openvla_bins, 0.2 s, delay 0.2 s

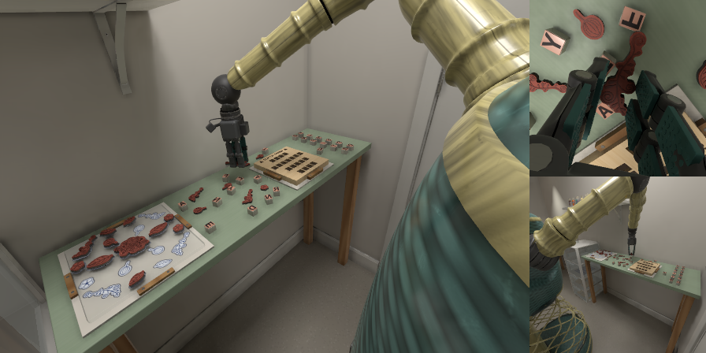R -89 -58 835, 11 86 50, 23 -51 83, 28. Base. Camera 453, -8 -86 -51

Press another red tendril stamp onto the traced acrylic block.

99 143 110 127 124 125 0 128 128 128
